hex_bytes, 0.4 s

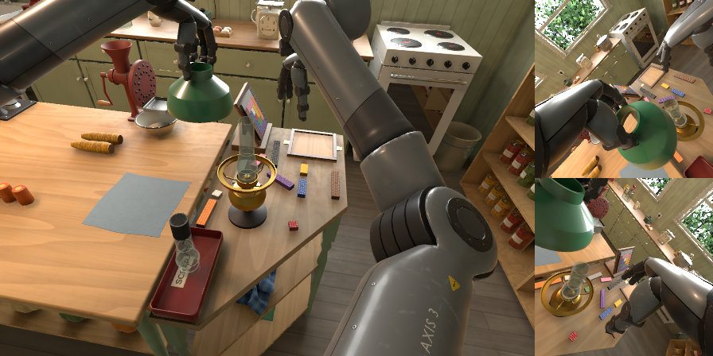R 69 298 602, 0 100 0, -31 0 95, 85, tips 17 -4 124, 28 97 125, 6 98 124, -17 97 121. L -134 229 610, 0 100 -1, -39 -1 -92, 51, tips 18 -8 124, 26 -77 125, 6 -75 125, -14 -68 121. Camera 663, 2 65 76, 100 -4 0

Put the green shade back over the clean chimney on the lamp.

4256D07FC7E97F77FD1CB80080080080080080080080080080080080090C79D7FF7EC7F87D09FC7F3805802800800800800800800800800800
